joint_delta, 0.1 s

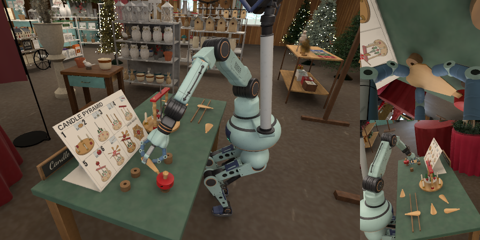R joints -50 37 87 -47 25 -53, 460 492 67, 46 25 -85, -71 68 -18, 44, tips 0 -28 133, 27 15 134, -27 15 134. Torso joints 139. Base. Camera 286 1156 624, 5 -88 -47, -100 -7 2

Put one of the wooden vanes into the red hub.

R497499506482500527485t500516491i470489480m529487480 B500500500
